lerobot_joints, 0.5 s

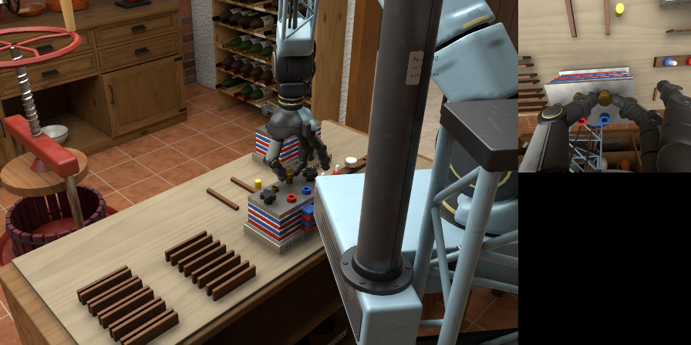R joints -35 39 -15 121 26 23 59, 567 210 159, 0 0 -100, 51 -86 0, 20, tips 0 -22 175, 30 97 175, 0 21 178, -30 96 176. Torso joints 686. Base. Camera -529 393 810, 86 -8 -51, -10 -99 -1
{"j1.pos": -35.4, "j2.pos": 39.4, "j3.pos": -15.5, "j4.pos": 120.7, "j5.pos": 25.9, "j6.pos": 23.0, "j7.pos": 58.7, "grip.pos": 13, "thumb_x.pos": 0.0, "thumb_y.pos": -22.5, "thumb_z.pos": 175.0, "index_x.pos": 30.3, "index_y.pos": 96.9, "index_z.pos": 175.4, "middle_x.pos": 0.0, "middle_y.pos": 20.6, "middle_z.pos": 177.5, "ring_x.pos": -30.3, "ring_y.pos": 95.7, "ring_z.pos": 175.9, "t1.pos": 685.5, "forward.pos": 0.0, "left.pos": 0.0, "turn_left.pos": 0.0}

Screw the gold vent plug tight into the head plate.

{"j1.pos": -30.8, "j2.pos": 38.8, "j3.pos": -9.8, "j4.pos": 120.7, "j5.pos": 16.5, "j6.pos": 21.8, "j7.pos": 41.6, "grip.pos": 16, "thumb_x.pos": 0.0, "thumb_y.pos": -25.3, "thumb_z.pos": 175.0, "index_x.pos": 30.3, "index_y.pos": 98.1, "index_z.pos": 174.4, "middle_x.pos": 0.0, "middle_y.pos": 21.8, "middle_z.pos": 177.3, "ring_x.pos": -30.3, "ring_y.pos": 95.6, "ring_z.pos": 175.9, "t1.pos": 685.5, "forward.pos": 0.0, "left.pos": 0.0, "turn_left.pos": 0.0}
